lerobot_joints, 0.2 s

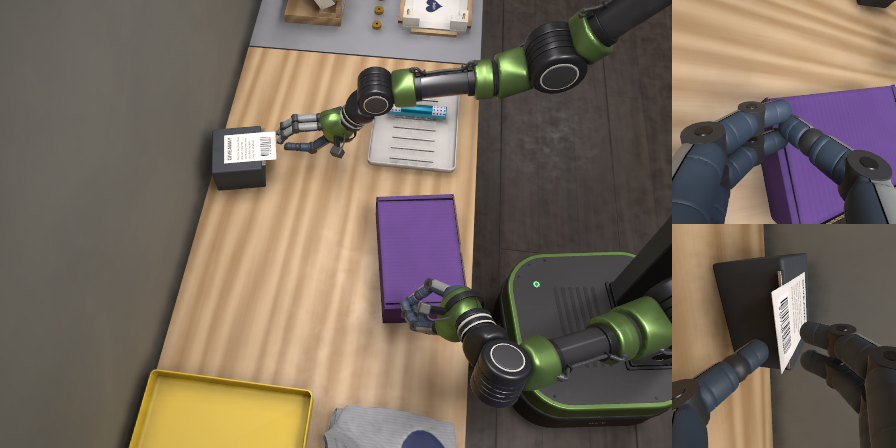R joints 1 32 50 3 -50 -6, 838 -222 90, 95 6 -31, 31 2 95, 22, tips 0 -20 145, 12 20 147, -12 19 147. L joints 19 10 95 73 -98 62, 604 198 162, 55 -45 -71, -28 -89 35, 0, tips 0 5 145, 12 -4 146, -12 -3 146. Torso joints 665. Base. Camera 717 606 1186, 1 -49 -87, -100 2 -3
{"right_j1.pos": 1.3, "right_j2.pos": 32.1, "right_j3.pos": 50.2, "right_j4.pos": 3.3, "right_j5.pos": -50.3, "right_j6.pos": -6.2, "right_grip.pos": 18, "right_thumb_x.pos": 0.0, "right_thumb_y.pos": -20.1, "right_thumb_z.pos": 145.5, "right_index_x.pos": 11.5, "right_index_y.pos": 19.7, "right_index_z.pos": 146.8, "right_middle_x.pos": -11.5, "right_middle_y.pos": 18.8, "right_middle_z.pos": 146.9, "left_j1.pos": 18.6, "left_j2.pos": 9.9, "left_j3.pos": 95.2, "left_j4.pos": 73.1, "left_j5.pos": -98.4, "left_j6.pos": 62.5, "left_grip.pos": 0, "left_thumb_x.pos": 0.0, "left_thumb_y.pos": 5.0, "left_thumb_z.pos": 144.6, "left_index_x.pos": 11.5, "left_index_y.pos": -3.8, "left_index_z.pos": 146.1, "left_middle_x.pos": -11.5, "left_middle_y.pos": -3.3, "left_middle_z.pos": 146.2, "t1.pos": 665.3, "forward.pos": 0.0, "left.pos": 0.0, "turn_left.pos": 0.0}

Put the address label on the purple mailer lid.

{"right_j1.pos": 1.2, "right_j2.pos": 39.2, "right_j3.pos": 36.3, "right_j4.pos": 3.6, "right_j5.pos": -43.6, "right_j6.pos": -6.6, "right_grip.pos": 14, "right_thumb_x.pos": 0.0, "right_thumb_y.pos": -17.3, "right_thumb_z.pos": 145.0, "right_index_x.pos": 11.5, "right_index_y.pos": 16.9, "right_index_z.pos": 146.3, "right_middle_x.pos": -11.5, "right_middle_y.pos": 16.9, "right_middle_z.pos": 146.4, "left_j1.pos": 18.6, "left_j2.pos": 9.8, "left_j3.pos": 95.3, "left_j4.pos": 73.1, "left_j5.pos": -98.5, "left_j6.pos": 62.6, "left_grip.pos": 0, "left_thumb_x.pos": 0.0, "left_thumb_y.pos": 4.3, "left_thumb_z.pos": 143.6, "left_index_x.pos": 11.5, "left_index_y.pos": -3.0, "left_index_z.pos": 145.3, "left_middle_x.pos": -11.5, "left_middle_y.pos": -1.3, "left_middle_z.pos": 145.6, "t1.pos": 664.8, "forward.pos": 0.2, "left.pos": 0.0, "turn_left.pos": 0.0}
